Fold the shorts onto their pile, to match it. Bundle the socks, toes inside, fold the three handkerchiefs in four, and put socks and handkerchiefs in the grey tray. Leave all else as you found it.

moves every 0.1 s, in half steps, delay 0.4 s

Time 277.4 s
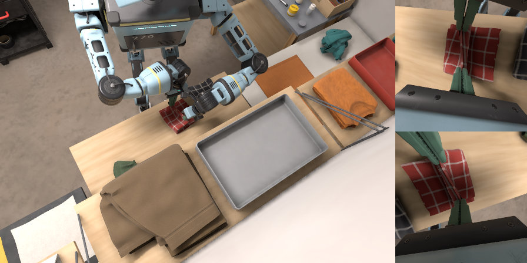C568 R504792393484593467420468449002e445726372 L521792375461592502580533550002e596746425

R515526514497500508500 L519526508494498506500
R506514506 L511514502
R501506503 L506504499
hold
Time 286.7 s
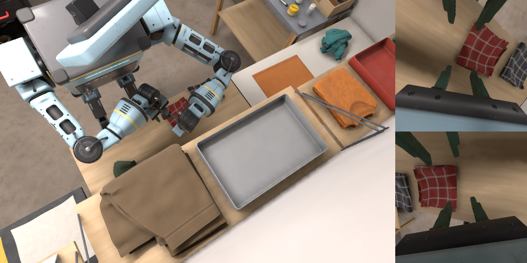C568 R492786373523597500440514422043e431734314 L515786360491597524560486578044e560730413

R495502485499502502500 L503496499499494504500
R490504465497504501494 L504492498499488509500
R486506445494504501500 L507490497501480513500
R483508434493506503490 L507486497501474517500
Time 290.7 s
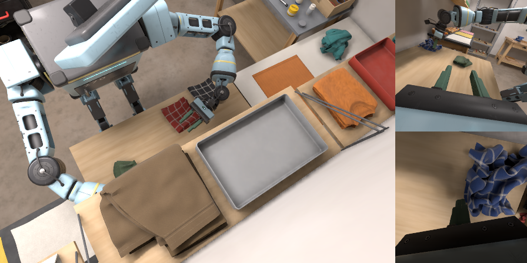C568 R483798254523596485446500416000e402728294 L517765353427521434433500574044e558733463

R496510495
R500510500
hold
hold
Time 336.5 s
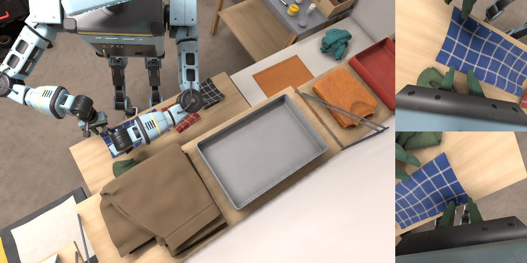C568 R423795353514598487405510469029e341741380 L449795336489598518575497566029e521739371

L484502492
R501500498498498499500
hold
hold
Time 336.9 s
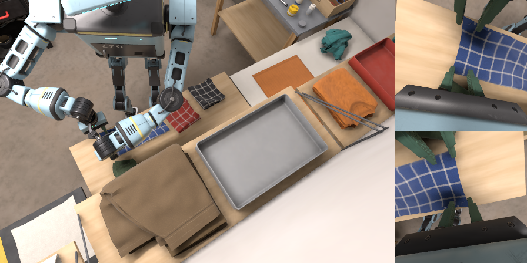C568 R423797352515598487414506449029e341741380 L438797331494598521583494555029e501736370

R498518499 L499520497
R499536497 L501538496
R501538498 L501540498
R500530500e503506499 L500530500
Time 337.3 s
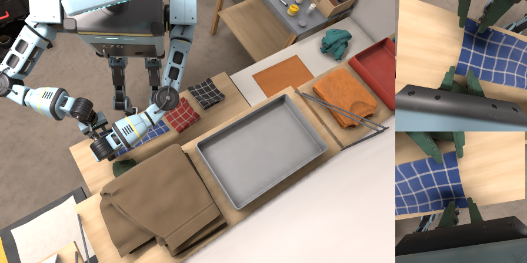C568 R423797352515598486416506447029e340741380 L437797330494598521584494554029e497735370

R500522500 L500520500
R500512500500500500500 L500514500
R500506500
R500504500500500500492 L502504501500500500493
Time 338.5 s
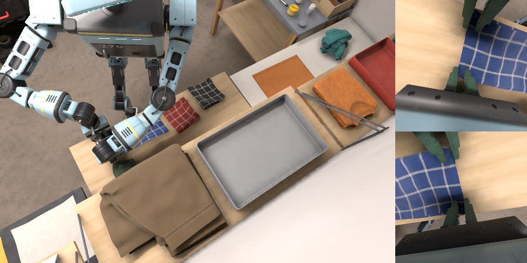C568 R424805352517598488416508447009e341744381 L437806331496597522584491553010e494738372

R504506505 L504504501501500498500
hold
hold
hold
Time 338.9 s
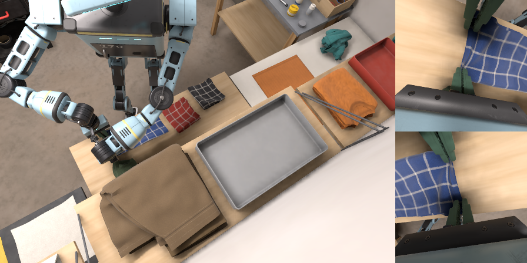C568 R425805352521597490416513447008e341744382 L439806331500597524584487553002e492738372

hold
R502496501501498498504
R500486500502498501522
R499476494499500509500
R500472493496500517500
R502480494498500513500
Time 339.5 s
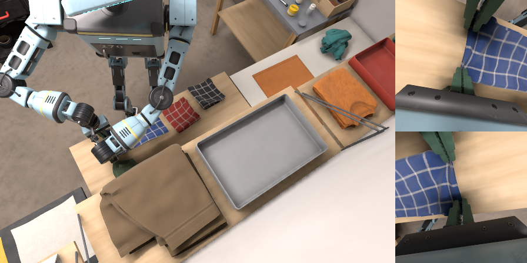C568 R425805352521597490416513447008e341744382 L439806332500597525584486553002e492738372

R501488498
hold
hold
hold
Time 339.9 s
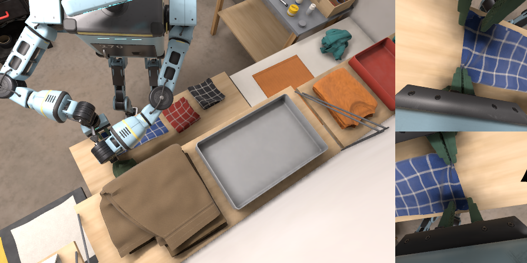C568 R425801352515598489416507447030e343742379 L439806332500597525584486553002e492738372

R499516497497500501500
R499530497494500501500
R499528497
R498520499
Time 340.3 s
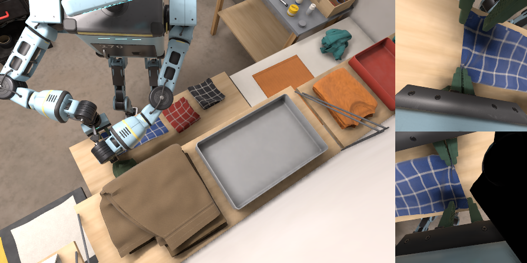C568 R425799352513599490416505447030e344742378 L439806332500597525584486553002e492738372

R500516500
R500512500
hold
R500508500500500500490
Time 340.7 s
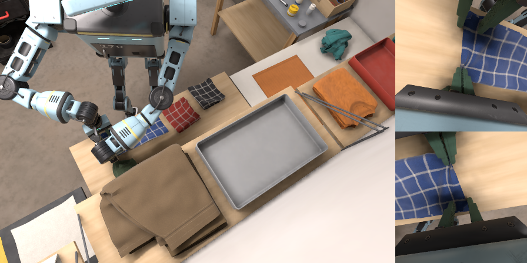C568 R425804351512598487416504447030e344744379 L439806332500597525584486553002e492738372

R503508502500500500490
R507506504501500498492
R508506505504500498500
R507508507504500498495
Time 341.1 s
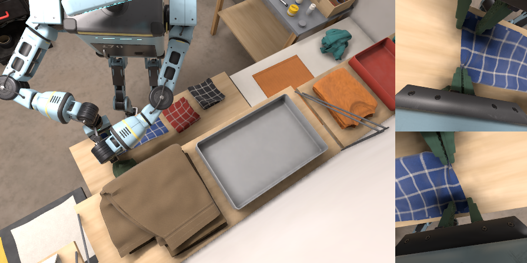C568 R425805351512598487416503447030e344744379 L439806332500597525584486553002e492738372

R507508507502500497500
R506506506502500497495
R506508506
hold
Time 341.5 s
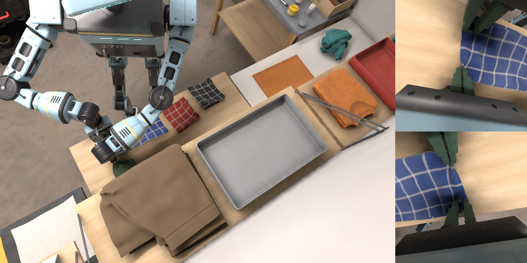C568 R426805351513598487416504447013e345745379 L439806332500597525584486553002e492738372

R502508504
hold
hold
hold
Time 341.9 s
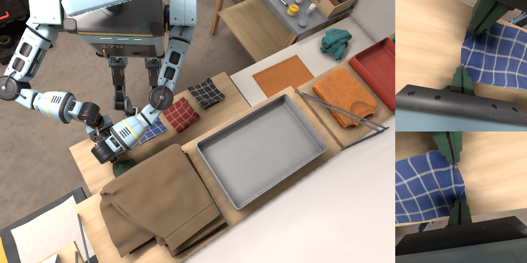C568 R428805352515598488416506447002e345745379 L439806332500597525584486553002e492738372

hold
R502496504 L504492501499500502500
R506482506 L508478503498500503500
R511464505e505482489 L513460506496500507500
R516454508e511478483 L520452510495500508500
R521452511498500503500e519482479 L525450514495500511500
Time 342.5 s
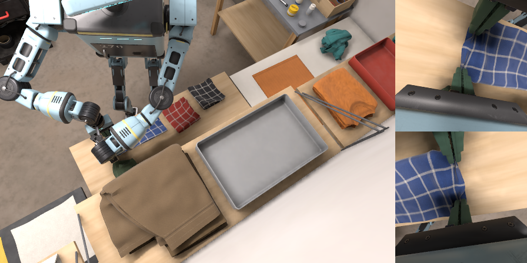C568 R428805353515598488416506447002e345745379 L439806332500597525584486553002e492738372

R525456514497500505500 L530454517496500509500
R528460516497500508500 L533458519496500507500
R533464519496500509500 L535462520496500507500
R536472521495500508500 L540472523496500509500
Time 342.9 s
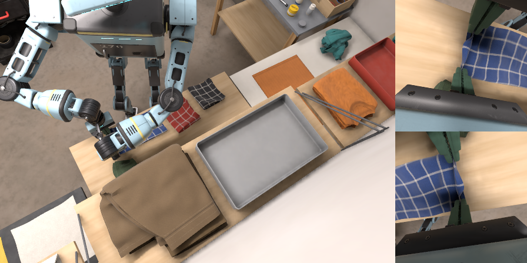C568 R430799354515598488416507447002e347742377 L442798333496598522584492553002e503737370

R540482523495500508500 L545480527496500509500
R543492526493500510500 L546490528493500510500
R541498525492500512500 L546498528493500510500
R543502526492500512500 L549502527495500511500
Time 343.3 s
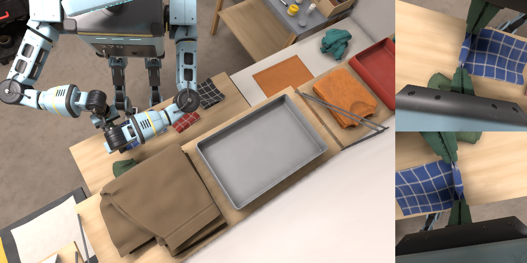C568 R437789358510598486415501447002e354740371 L449789337490598518585499553002e519736369

R544502524493500510500e569496486 L547502526495500511500
R544504524493500510500e570482484 L546502528493500510500
R543504526495500511500e572474485 L546502528492500512500
R541506525494500513500e575472487 L546506528494500513500
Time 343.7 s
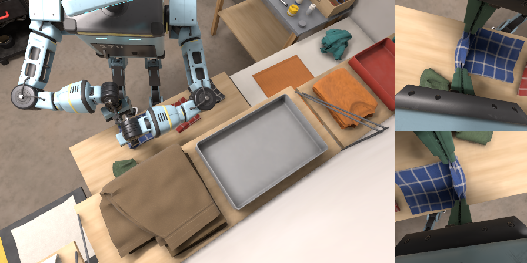C568 R446787363502598480416491447002e368741367 L459786344482598513584508553002e536738373

R540512523492500512500e575470492 L546512528495500511500
R538520522493500510500e572474497 L545522527493500510500
R536524521493500510500e568480502 L540528523493500510500
R533530522493500510500e566496509 L538534522495500511500
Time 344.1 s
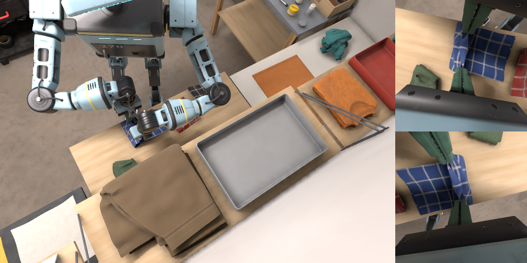C568 R455788369494597476417482448002e384737364 L469786350474596508583519553002e552740381

R533532519495500508500 L536534521493500510500
R533536519495498508500 L536538521495500508500
R528536519496498507500 L533540519496500507500
R522530514497500505500 L525534514497500505500
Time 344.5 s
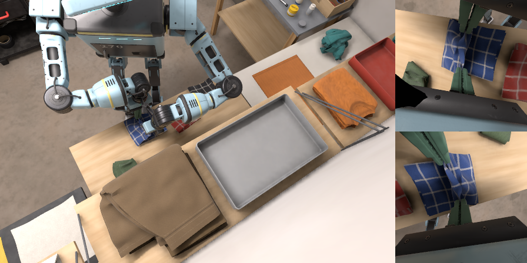C568 R464792374486594470419472449002e400732363 L479791356466594503581528552002e565742392

R516524508498500503500 L516524508498500503500
L509514504
R502504501
hold
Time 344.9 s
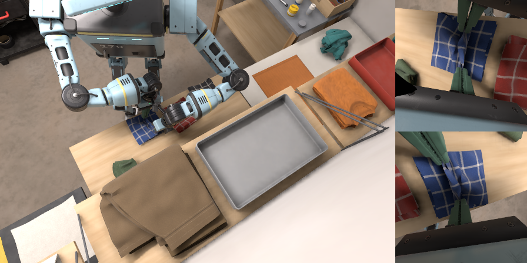C568 R471799378480592466421464450002e412735367 L487799360460591499579535550002e573744403

hold
hold
R501500503
hold
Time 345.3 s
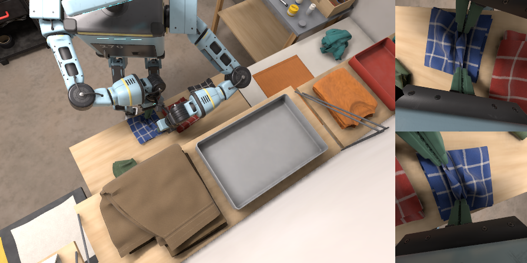C568 R473802379478591465422463450002e415737369 L489803362458591498578537550002e575744406

hold
hold
R501502506 L508500505
R505502510502500497500 L516502513502500497500
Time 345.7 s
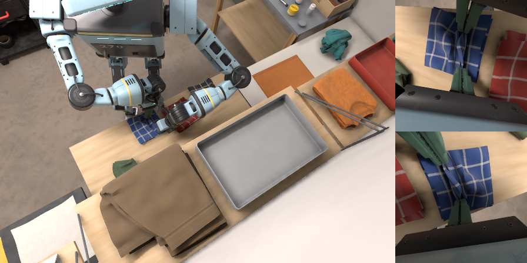C568 R473803379479591465422463450002e415737369 L489803362458591498578537550002e575744406

R508500510504500493500 L522502514503500495500e511486505
R507500507505502492510 L521502511505500492507
R507500507509502489507 L516500508507500486500
R508498505511500483509 L510498507511500483508
R508498505514500478500 L508498505514500478500
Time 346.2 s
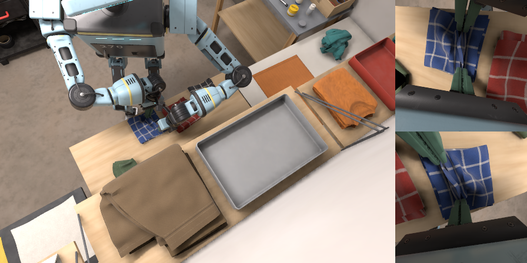C568 R474803381480592466421464450002e415738369 L490803363459591499579536550002e576744407

R510500507516500475512e456506490 L508500505516500475510
R512500508518500473500 L510500507516500472500
R516500508516500472510 L512500508516500472510
R517500511516500472500 L513500509518500473500
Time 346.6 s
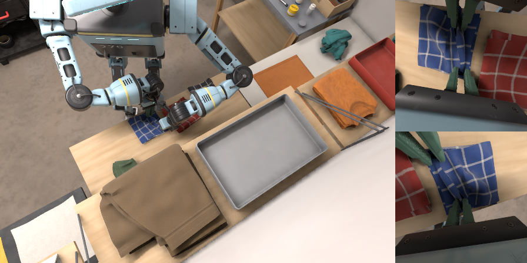C568 R476802382488595472418474448014e411739368 L494803365467594504582526552016e576742405

R517496511518500473508 L513496509518500473508
R517494511518500473500 L515494510518502473500
R520492510516500475500 L513492509518502473500
R520494513513500480500 L512496508513500480500
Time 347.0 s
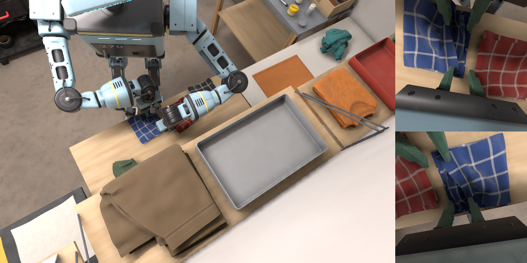C568 R478802384507598484415498447036e402742367 L496803367487598516584502554036e569742397

R518498512509500487500 L510500507509500487500
R520504513503500492500 L510502507504500493500
R521506511 L510502507
R520506513501500498500 L513502509
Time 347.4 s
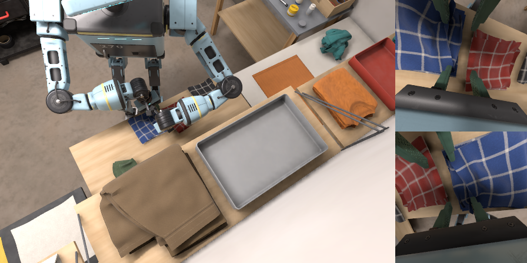C568 R482801386527596497417521448044e393746368 L500801369507595529583478552044e563742390

R517502511 L512502508
R513498509e517494499 L508496505
R508490505499500502500 L508488505
R505472503497500505500 L507472504498500503500
